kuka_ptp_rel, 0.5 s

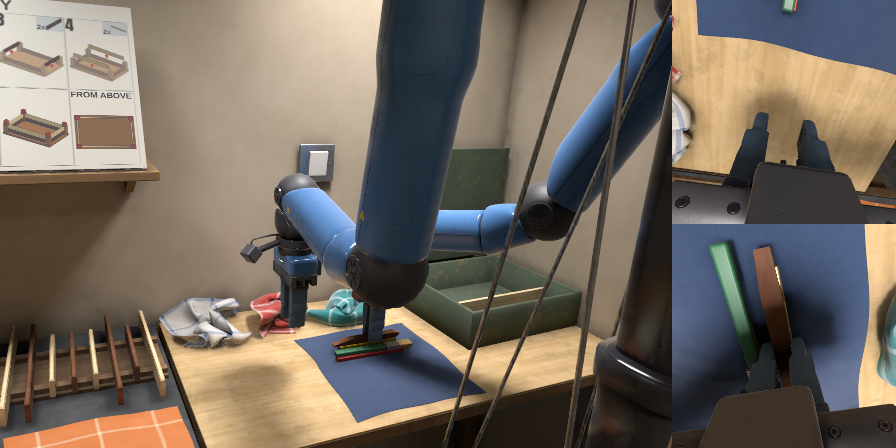R joints -28 19 61 0 -80 -59, 483 3 32, 0 0 -100, 100 -4 0, 15. L joints -3 2 99 0 -101 -89, 446 198 117, 0 0 -100, -100 4 0, 30. Torso joints 816. Base. Camera -424 577 549, 85 -45 -26, -45 -89 5

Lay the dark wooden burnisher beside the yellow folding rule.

R: GRIP(30.0)
